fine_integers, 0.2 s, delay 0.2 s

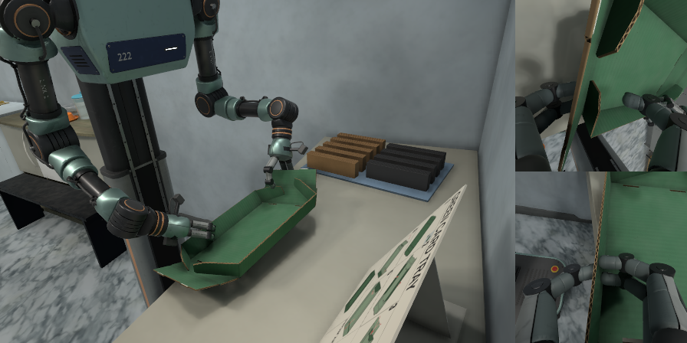R 283 -49 25, 20 77 -60, 93 3 36, 0, tips 0 -11 129, 12 5 129, -12 6 130. L 372 159 88, 19 -48 -86, 3 -87 50, 50, tips 0 34 131, 12 -33 132, -12 -32 132. Base. Camera 876 -508 547, -59 68 -43, 78 62 -9
28260,-4883,2531,-15856,-19597,-11526,0,0,-1071,12921,1152,539,12926,-1151,583,12955,37175,15918,8818,26149,1076,2436,4965,0,3408,13058,1151,-3290,13204,-1151,-3244,13233,0,0,0

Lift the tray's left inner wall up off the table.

28290,-4636,2443,-15862,-19619,-11457,0,0,104,12248,1152,-415,12370,-1151,-343,12412,37000,21315,7966,26884,1036,2471,4639,0,3344,13047,1152,-3284,13170,-1152,-2568,13071,0,6,1
